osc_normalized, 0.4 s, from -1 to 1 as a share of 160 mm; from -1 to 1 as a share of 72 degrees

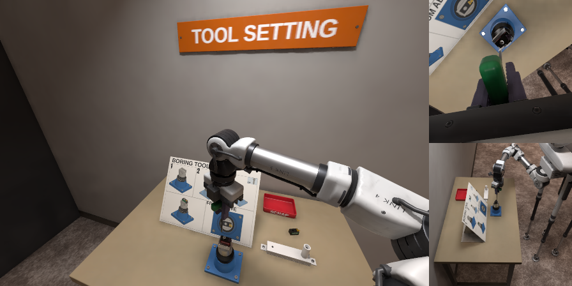R 621 1 253, 1 0 -100, -71 -70 -1, 17. Base. Camera 262 5 641, 91 5 -41, 5 -100 0

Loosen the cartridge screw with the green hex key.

[0.003, -0.004, -0.013, 0.000, 0.000, 0.003, 1.00, 0.000, 0.000, 0.000]
